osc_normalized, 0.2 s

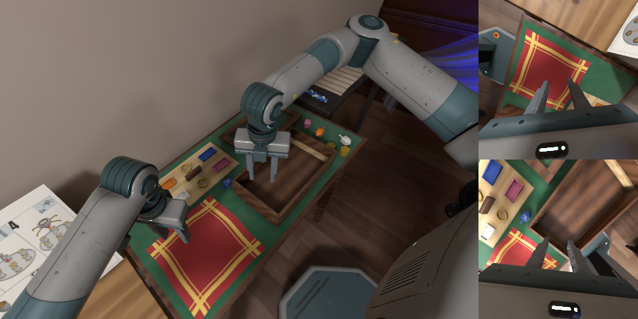R 495 14 146, -1 -1 -100, -79 -61 1, 48. L 522 297 135, 0 0 -100, 78 62 0, 48. Base. Camera 229 284 702, 50 -37 -78, -66 -75 -7

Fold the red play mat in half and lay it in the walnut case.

[0.012, 0.266, -0.074, -0.011, -0.001, -0.347, 0.24, -0.077, 0.140, -0.087, -0.008, -0.002, -0.299, 0.25, 0.000, 0.000, 0.000]
